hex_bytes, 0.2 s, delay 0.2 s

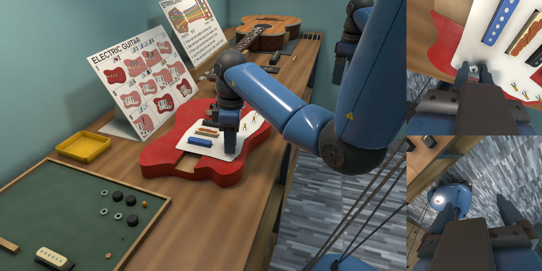R 474 410 960, 0 100 0, 74 0 67, 94. L 54 461 645, 0 100 0, 17 0 99, 27. Base. Camera 529, -2 55 83, 100 4 0

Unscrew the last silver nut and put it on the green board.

800800800800800800000800800800800800800FFF800800800
